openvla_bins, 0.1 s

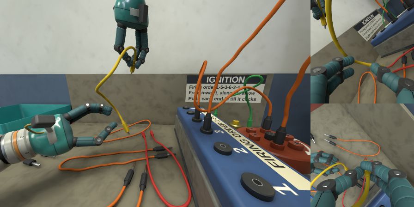R -74 -127 318, -17 80 57, 67 -33 66, 0, tips 0 -5 143, 12 5 145, -12 14 147. L -136 44 301, 75 -22 62, 48 83 -28, 28, tips 0 23 146, 12 -22 147, -12 -22 147. Base. Head -4 13. Camera 1073, 0 -97 -23

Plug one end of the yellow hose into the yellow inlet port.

128 123 127 128 128 128 0 128 128 128 128 128 128 128 128 128 128 128 128 128 128 128 57 128 128 128 128 128 128 128 128 128 128 128 128 128 128
